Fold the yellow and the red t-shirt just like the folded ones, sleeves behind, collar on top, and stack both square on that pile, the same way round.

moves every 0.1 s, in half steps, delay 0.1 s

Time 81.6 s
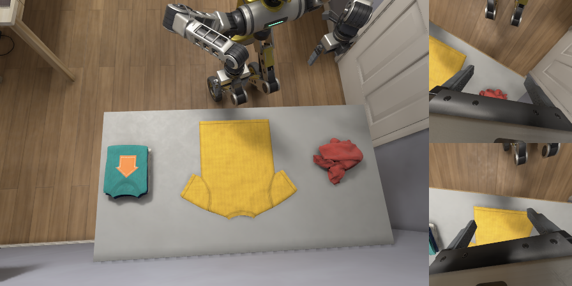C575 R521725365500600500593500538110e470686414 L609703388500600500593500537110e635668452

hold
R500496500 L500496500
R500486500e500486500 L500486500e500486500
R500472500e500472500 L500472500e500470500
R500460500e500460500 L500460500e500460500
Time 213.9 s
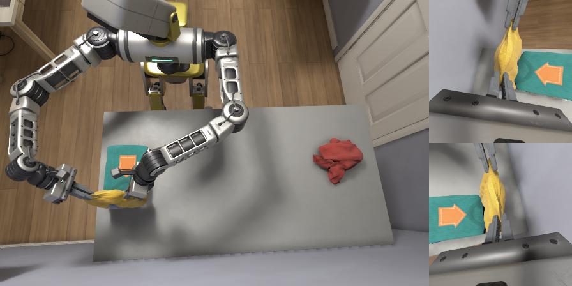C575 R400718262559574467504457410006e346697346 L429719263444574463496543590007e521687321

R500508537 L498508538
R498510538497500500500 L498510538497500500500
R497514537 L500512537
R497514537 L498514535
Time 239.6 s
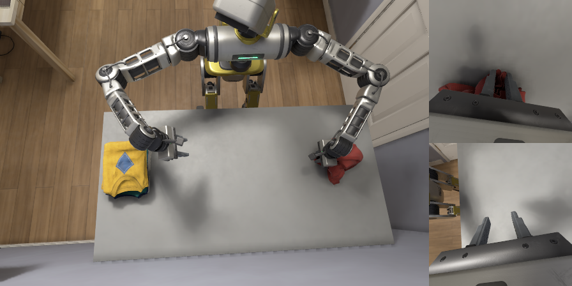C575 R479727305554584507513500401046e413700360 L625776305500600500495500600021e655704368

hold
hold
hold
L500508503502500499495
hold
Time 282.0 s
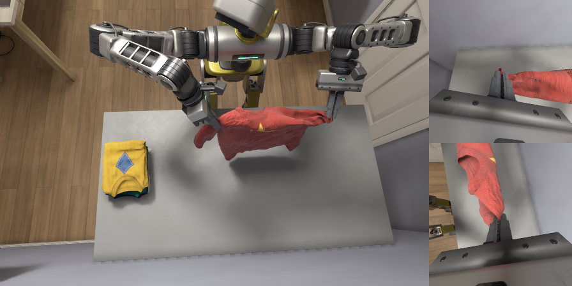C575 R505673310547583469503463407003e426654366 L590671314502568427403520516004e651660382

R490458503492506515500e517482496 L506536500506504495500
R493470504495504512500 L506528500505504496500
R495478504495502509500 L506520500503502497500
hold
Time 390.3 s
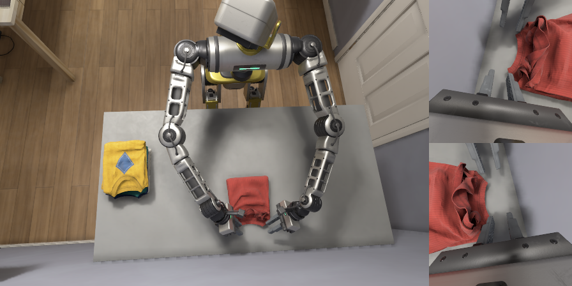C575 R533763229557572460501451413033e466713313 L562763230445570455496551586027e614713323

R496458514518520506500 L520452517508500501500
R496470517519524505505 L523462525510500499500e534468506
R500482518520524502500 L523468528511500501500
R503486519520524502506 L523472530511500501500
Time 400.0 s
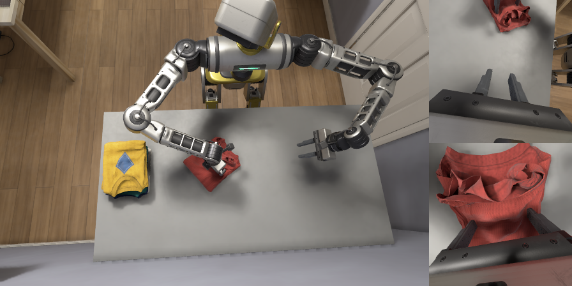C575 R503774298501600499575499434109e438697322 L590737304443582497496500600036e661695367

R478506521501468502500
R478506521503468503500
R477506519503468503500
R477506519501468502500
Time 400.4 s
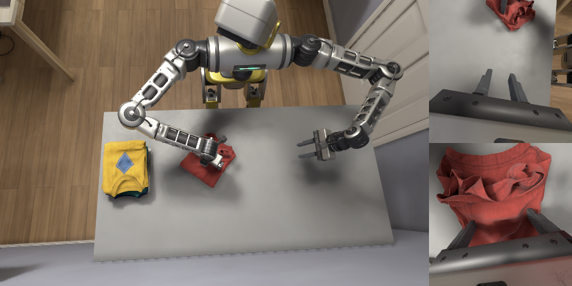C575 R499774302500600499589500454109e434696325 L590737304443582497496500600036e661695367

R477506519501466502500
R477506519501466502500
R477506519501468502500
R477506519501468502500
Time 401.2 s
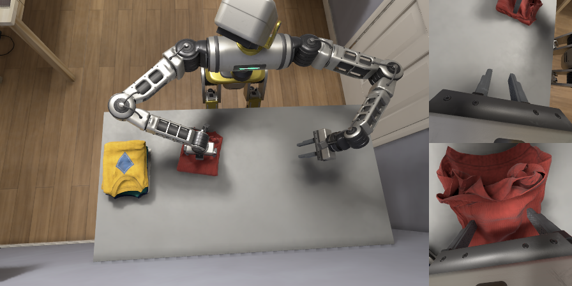C575 R491774310501600499600499498109e425696333 L590737304443582497496500600036e661695367

R488504510501484502500
hold
R496506501
hold
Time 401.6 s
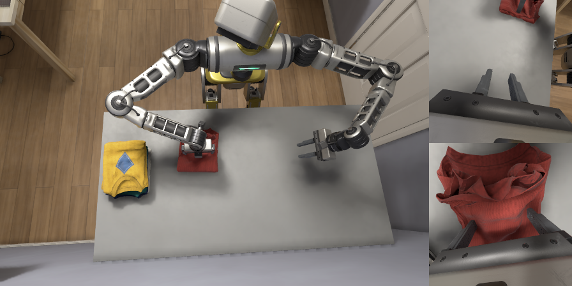C575 R489774311501600499600499505109e424696334 L590737304443582497496500600036e661695367

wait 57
R497506500503498503500
R497504500503496503500
R497504500503494503500
R497506500501492504500
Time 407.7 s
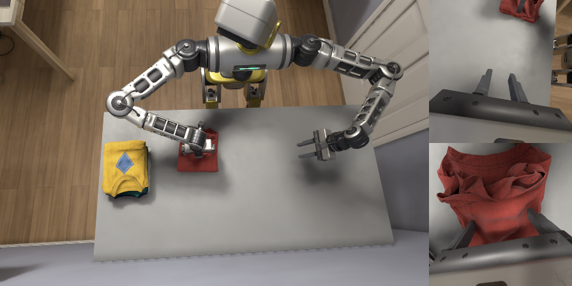C575 R489774311500600500600500508109e424696334 L590737304443582497496500600036e661695367

R497506500500494503500
hold
hold
hold
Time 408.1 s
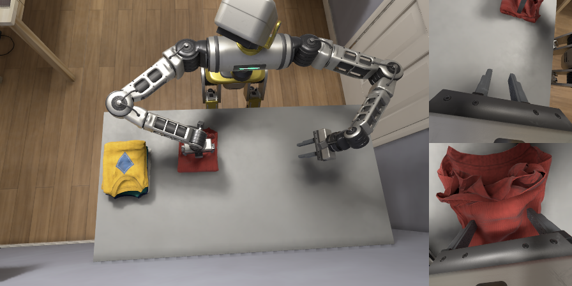C575 R489774311500600500599500511109e424696334 L590737304443582497496500600036e661695367

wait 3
R498496501503500503500
R498484501504500502497
R500470500504500502500
R501462502506502500490
R503468503508502501492
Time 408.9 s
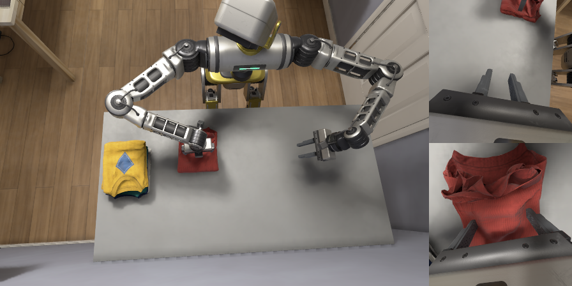C575 R489769311499600502599501511096e424694334 L590737304443582497496500600036e661695367

R502482506510502502485
R503494510510502502500
R503500516508502501481
R502504521510502499500
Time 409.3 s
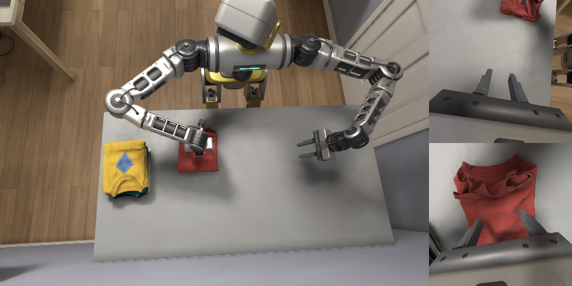C575 R490766313498600509600501509067e425693333 L590737304443582497496500600036e661695367

R501506526511502501497
R500508531514502501500
R501508536515502503500
R501508538517502501500
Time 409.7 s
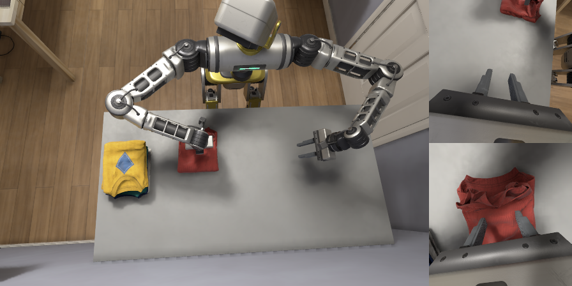C575 R490767319498598518600500508062e425694333 L590737304443582497496500600036e661695367

R501508538517502501500
R499508540517502501500
R501506538517502501497e503504497
R501502538517502501500e503500497
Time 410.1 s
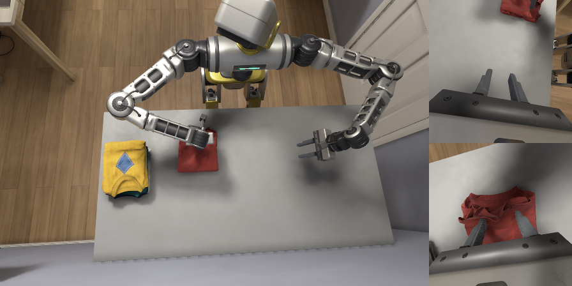C575 R490769328497595530600501507062e426696333 L590737304443582497496500600036e661696367

R501498536516502500500
R501484536516502500500
R500472534516502500497
R503462519
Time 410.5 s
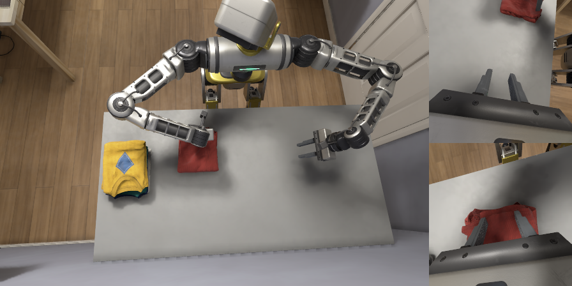C575 R490767335497591541600501505056e425696333 L590737304443582497496500600036e661696367

R503458503
R505460493497500500500
R505464488
R505472488497500500500
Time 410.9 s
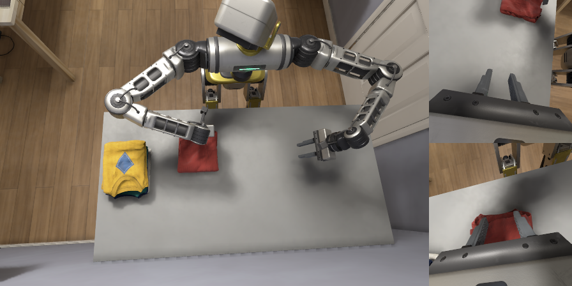C575 R491758336498591542600500505056e425693334 L590737304443582497496500600036e661696367

R503480487
R502490493
R502496496
hold
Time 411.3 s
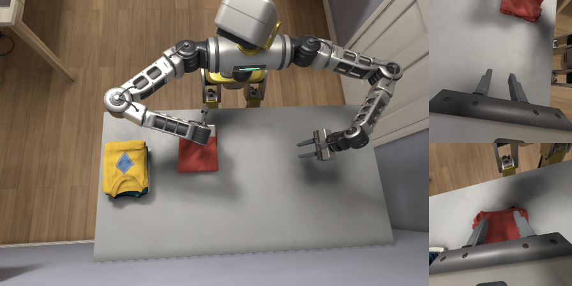C575 R492755334498591541600500505056e425691333 L590737304443582497496500600036e661696367

hold
R502496496498504501500
R505492493498510501497
R509486489498516501500
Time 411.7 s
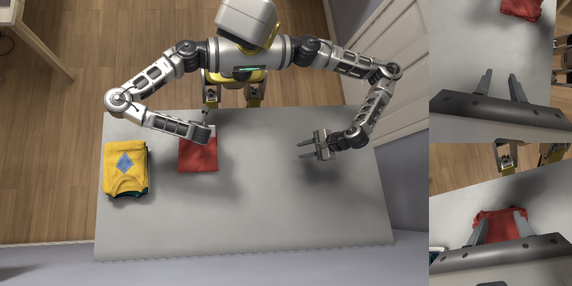C575 R492754333499591541600501501053e425691333 L590737304443582497496500600036e661696367

R514482486498522501500e500486500
R517478480498528501500e500486500
R520476478498532501496e504484499
R525476477497534500500
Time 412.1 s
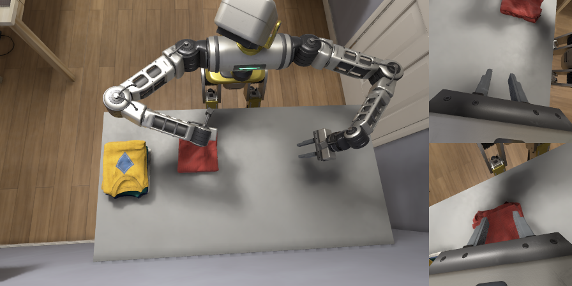C575 R496749329506592539598502482049e426688333 L590737304443582497496500600036e661695367

R528476477497534500500
R529478476498532501500
R529480476497532503496
R532484476497532503500
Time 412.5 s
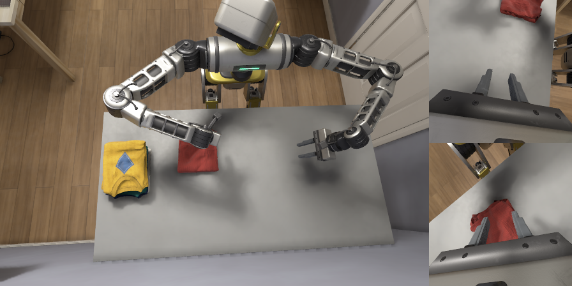C575 R502744324514593535591502459045e428686332 L590737304443582497496500600036e661696367

R533486474497532500500
R535486473500534497500
R538486473502534496500
R543488474503532495500
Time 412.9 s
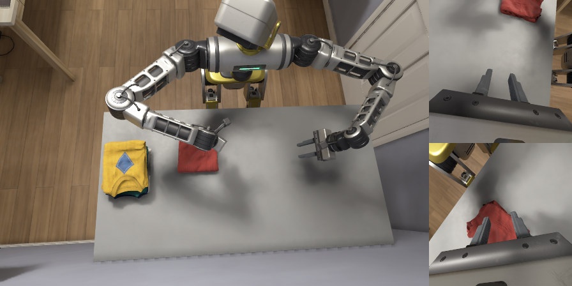C575 R509741319523592531578501438045e430684330 L590737304443582497496500600036e661696367

R548488473505532493497
R552490472505532493500e524488482
R554490471502532493500
R556490471502532493500
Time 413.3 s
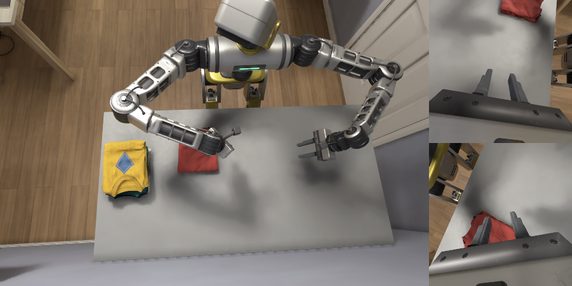C575 R520739313534590527561500421042e435682326 L590737304443582497496500600036e661695367

R558490472504532492497
R558492472505532493500
R556494471505532493500
R555496472502532493500
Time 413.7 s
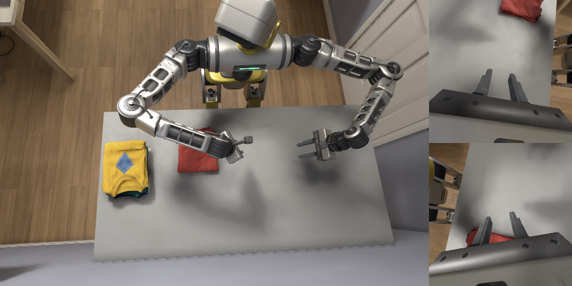C575 R532737307544588520541501409039e441682322 L590737304443582497496500600036e661695367

R553496473504532492500
R552498475506532492500
R549502477509530492500
R544504481510526494500e527494488
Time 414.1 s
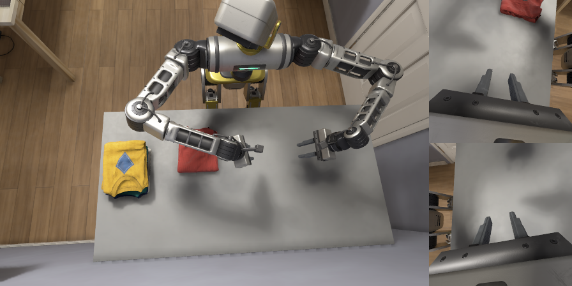C575 R543737301552584513519504402039e447682319 L590737304443582497496500600036e661695367

R537504482509524495500
R528502487506518495500
R519502492505512496500
R510502497502506499500
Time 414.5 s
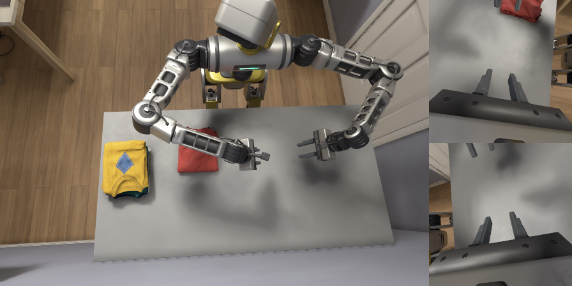C575 R550737298557582511506509401039e452681317 L590737304443582497496500600036e661695367

hold
hold
hold
B500500499
B499500494
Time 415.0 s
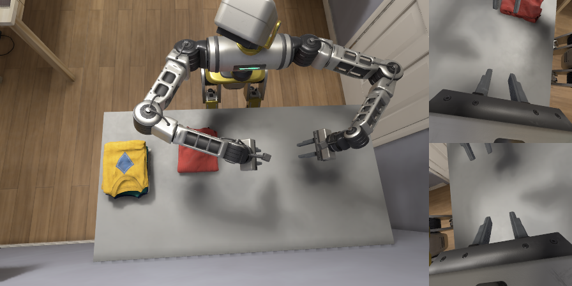C575 R550738298557582510505509400039e452681317 L590737304443582497496500600036e661695366

B497500487
B496500480
L497500500 B495500473
R499500498 B494500467
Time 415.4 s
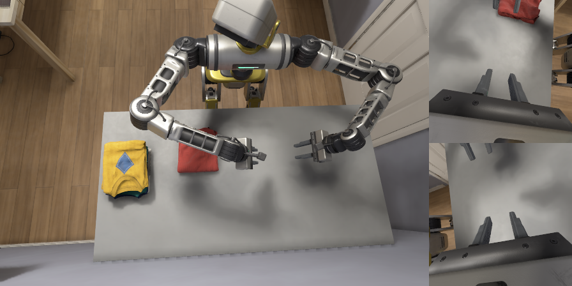C575 R544738299557582507499509400039e447681323 L585737303442582501501500600036e658695361

B493500460
B492501454
B490501448
B489501443
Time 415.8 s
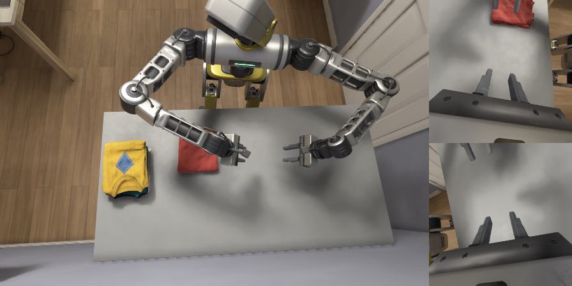C575 R531738302558582499486509401039e438681339 L571738300443582508515500599036e652695348

R498500501 B489500438
B488500434
B487501429
B486501425
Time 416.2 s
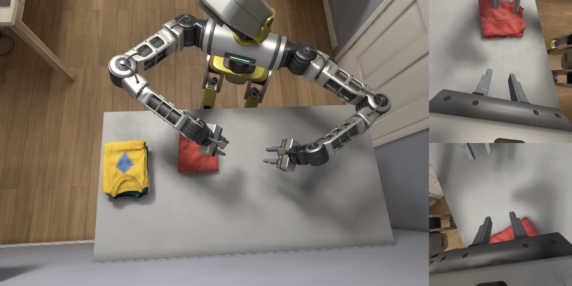C575 R511738310556582488467509406039e428681364 L551737300446582519534500594036e640695332

L500500500 B486501422
L497500500 B485501419
R498500501500502500500 B485501417
B485501415
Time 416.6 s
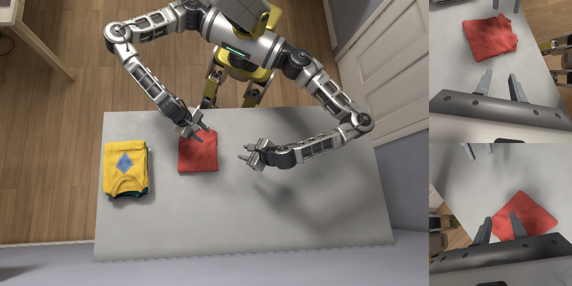C575 R491738324552582475446509417039e422681397 L527737306452582532555500584036e620695315

B485501414
B484502414
B484502414
B484501414
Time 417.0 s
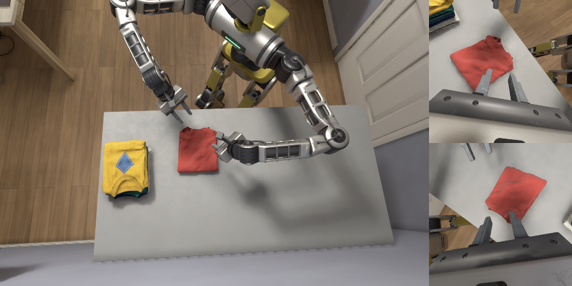C575 R473738344544582462426509433039e425681432 L503737317462582543574500567036e596695302

B485501415
B485501417
B485501419
B485501422
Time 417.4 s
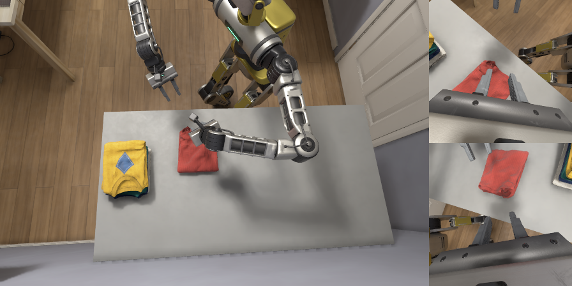C575 R462738367533582453412509454039e437681465 L484737334473582551589500546036e570695296

B486501425
B487501429
B488501433
L502500499 B489501438
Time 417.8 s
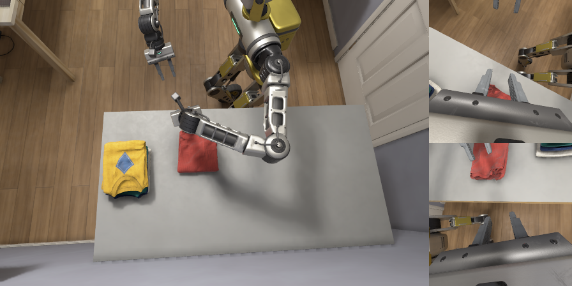C575 R456738389522582447404509474039e453681489 L471737352485582555596500527036e548695297

R500500497 B490500443
B491500448
B492500454
B493501460
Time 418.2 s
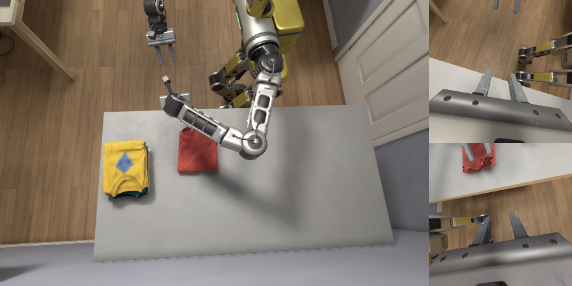C575 R456738406513582444401509489039e468681505 L465737366494582557599500511036e531695300

B494500467
B495500473
R500500500500498500500 B496500480
L500500497 B497500486
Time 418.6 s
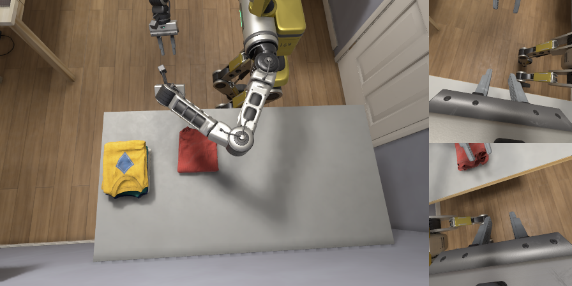C575 R456738414509582443400509497039e477681512 L462737375498582557600500503036e523695303

R500500497
B503500498
B512500500
B524500500
